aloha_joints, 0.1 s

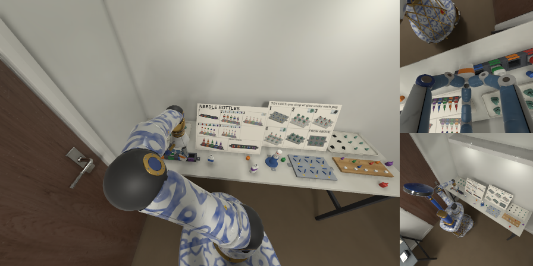R joints -80 41 -78 113 44 66 -41, 432 145 930, -1 -2 -100, 92 40 -2, 9, tips 0 -12 132, 11 6 132, -11 6 131. Torso joints 484. Base. Camera 18 135 1508, 67 -14 -73, -20 -98 0
[-1.390, 0.719, -1.366, 1.971, 0.768, 1.147, -0.712, 0.07, 0.000, -0.012, 0.132, 0.011, 0.006, 0.132, -0.011, 0.006, 0.131, 0.484, 0.000, 0.000, 0.000]

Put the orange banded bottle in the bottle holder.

[-1.344, 0.770, -1.290, 1.805, 0.791, 1.219, -0.682, 0.00, 0.000, -0.004, 0.126, -0.001, -0.001, 0.122, 0.000, 0.000, 0.123, 0.484, 0.000, 0.000, 0.000]
